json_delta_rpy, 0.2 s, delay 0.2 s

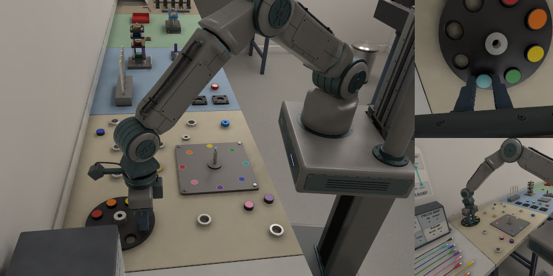R 544 357 881, 0 0 -100, 17 -98 0, 23. Base. Camera 415 879 1490, 0 -81 -58, -100 -3 5

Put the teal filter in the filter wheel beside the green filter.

{"arm": {"position": {"x": -0.3, "y": -0.1, "z": -1.5}, "grip": 0.00}}
